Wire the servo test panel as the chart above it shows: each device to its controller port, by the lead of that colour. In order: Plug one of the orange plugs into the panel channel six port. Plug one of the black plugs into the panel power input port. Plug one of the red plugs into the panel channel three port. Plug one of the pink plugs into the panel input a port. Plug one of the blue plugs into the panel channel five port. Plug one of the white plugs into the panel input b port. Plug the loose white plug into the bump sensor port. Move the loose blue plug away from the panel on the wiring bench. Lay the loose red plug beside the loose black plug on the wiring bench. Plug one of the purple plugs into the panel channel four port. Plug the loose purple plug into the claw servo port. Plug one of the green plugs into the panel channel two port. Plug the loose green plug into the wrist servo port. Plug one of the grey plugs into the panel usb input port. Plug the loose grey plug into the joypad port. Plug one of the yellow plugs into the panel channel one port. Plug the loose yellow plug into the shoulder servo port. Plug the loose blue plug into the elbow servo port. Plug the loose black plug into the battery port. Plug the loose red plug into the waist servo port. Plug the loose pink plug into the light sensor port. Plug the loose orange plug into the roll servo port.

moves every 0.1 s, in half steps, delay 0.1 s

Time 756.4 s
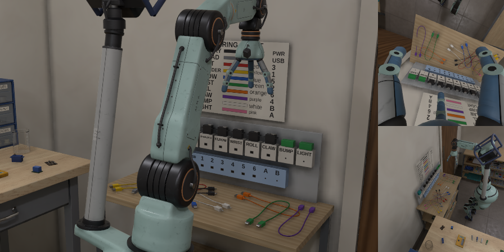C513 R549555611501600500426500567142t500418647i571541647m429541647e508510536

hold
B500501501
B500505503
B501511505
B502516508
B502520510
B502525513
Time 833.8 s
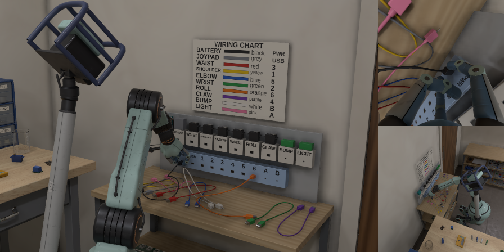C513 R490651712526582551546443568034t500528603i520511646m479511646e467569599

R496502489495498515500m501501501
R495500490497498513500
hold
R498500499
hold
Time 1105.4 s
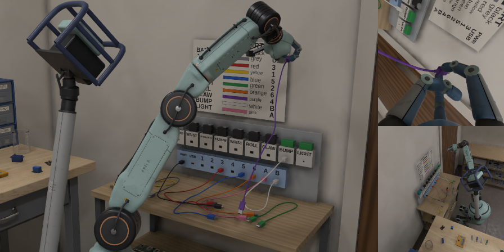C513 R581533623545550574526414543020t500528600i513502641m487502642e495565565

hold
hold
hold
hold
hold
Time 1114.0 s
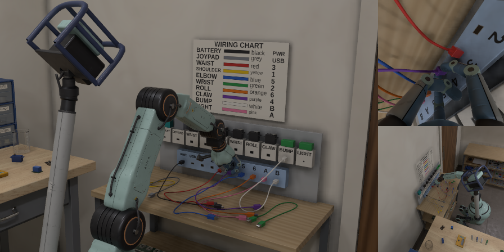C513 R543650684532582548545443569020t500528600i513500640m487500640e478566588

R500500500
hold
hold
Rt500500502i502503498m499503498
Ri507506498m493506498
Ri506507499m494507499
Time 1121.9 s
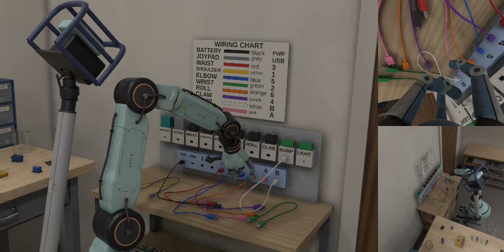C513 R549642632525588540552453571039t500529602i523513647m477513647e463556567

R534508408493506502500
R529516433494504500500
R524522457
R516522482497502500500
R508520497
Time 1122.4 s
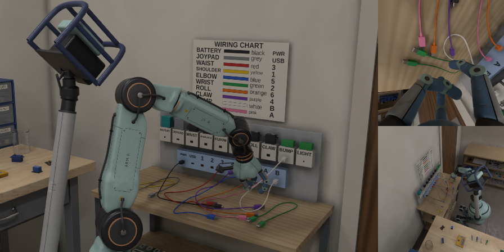C513 R557645613526590536554456571039t500529602i523513647m477513647e465556568

R503512503
hold
hold
hold
hold
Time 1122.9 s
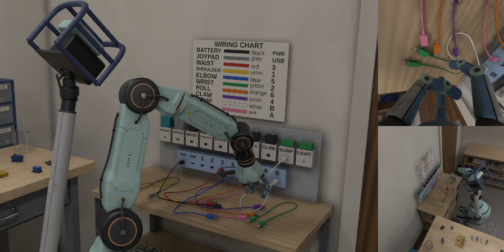C513 R558647614526590535555456571039t500529602i523513647m477513647e466556569

Ri495497500m505497500
hold
hold
hold
hold
hold
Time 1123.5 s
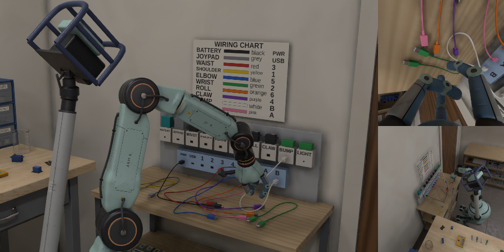C513 R558647614526590535555456571032t500529602i519511647m482510647e466556569

hold
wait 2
R498504509501510498500
R497510519501520498500
R493514526501528498500
R494516529503534497500
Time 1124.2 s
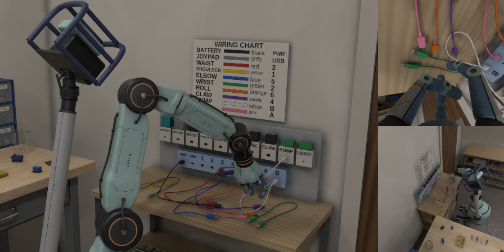C513 R558649616530590532562456565031t500529602i518511647m482510647e465556568

R494516529504534495500
R494516532502534494500
R494516532501534496500
R494516532503534497500
R494516532504536495500
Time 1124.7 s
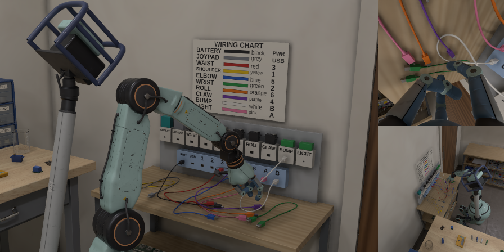C513 R556653624543588523577452542031t500529602i518510647m482510647e466557569

R495516530502536494500
R498514527501530496500
R499510523501524496500
R500506513503514497500
R499502504501506498500
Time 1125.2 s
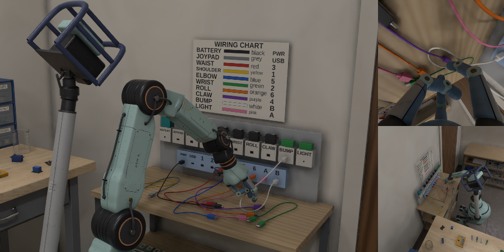C513 R556657631551585511583448519031t500529602i518510647m482510647e470558573

hold
hold
hold
R506510502499502502500
R513518506
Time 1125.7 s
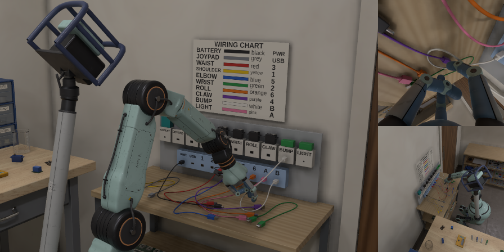C513 R556657631551585511583448518031t500529602i518510647m482510647e471559574

R521522510500504500500
R521524510
R515524507500502500500
R510520506
R507516504
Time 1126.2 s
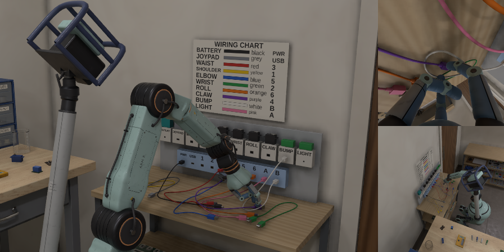C513 R560663634551586509584448516031t500529602i518510647m482510647e476562579

R505514504
R503508503
R502504501
hold
hold
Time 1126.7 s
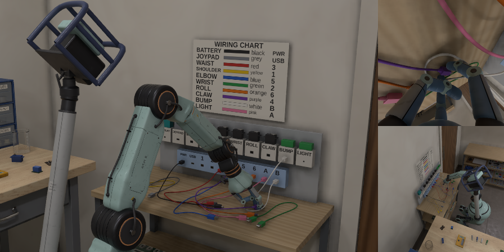C513 R561666634551585509584448516031t500529602i518510647m482510647e477562581

hold
hold
Ri492495500m508495500
Ri483490491m517490491
Ri483490491m517490491
Ri483491490m517491490
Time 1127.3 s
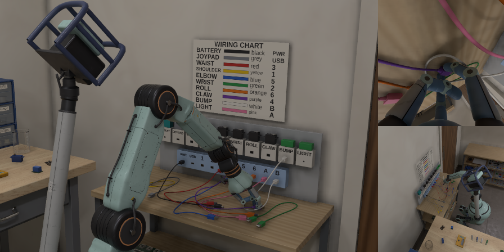C513 R561666634551585509584448516020t500529602i512503644m488503644e477562580

Ri482495489m518495489
Ri480498489m520498489
hold
Ri481500490
hold
hold
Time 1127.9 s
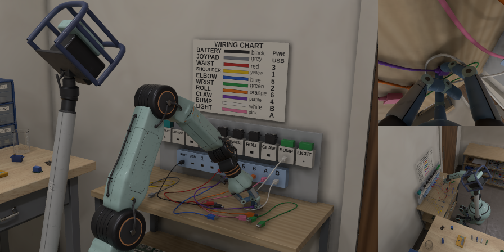C513 R561666634551585509584448516019t500529602i512502643m488502644e477562580

R500496500
R498490499
R493480496
R484474494
R477470493501498498500
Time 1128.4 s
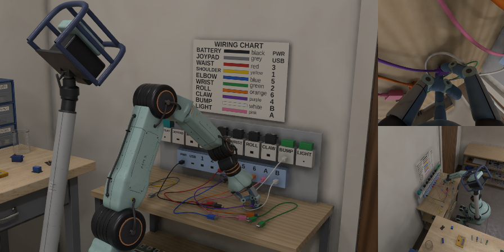C513 R560663634551585509584448516019t500528602i512502643m489502644e475561578

R472468489500494500500
R468468488500488500500
R466468487500480500500
R466468487500476503500
R468470488500478503500
